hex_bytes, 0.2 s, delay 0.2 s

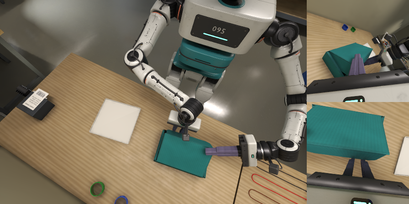R 142 718 173, -2 100 -6, -95 0 31, 24. L 250 629 67, -90 44 2, -35 -75 57, 0. Base. Camera 809, 3 91 42, 100 -3 0

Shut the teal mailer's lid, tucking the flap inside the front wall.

7FF8017F4805811802CF874579A85C8D3769739F7D800800800
